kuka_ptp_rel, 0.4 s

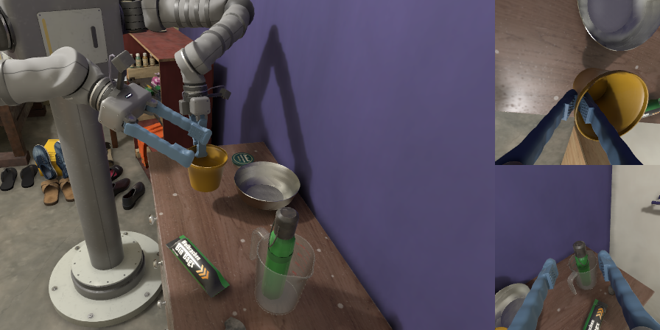R joints 87 43 -82 102 -153 48 -138, 739 -105 351, 84 41 -35, 43 -90 -1, 66. L joints 101 36 -107 111 -120 80 -60, 529 104 149, 23 -10 -97, 88 -40 25, 3. Camera 1138 -456 673, -51 66 -56, 75 66 9

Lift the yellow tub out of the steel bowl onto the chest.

L: PTP_REL {A1 -2.52, A2 -1.29, A3 -0.94, A4 0.27, A5 -2.81, A6 -1.53, A7 2.91}
L: GRIP(0.3)
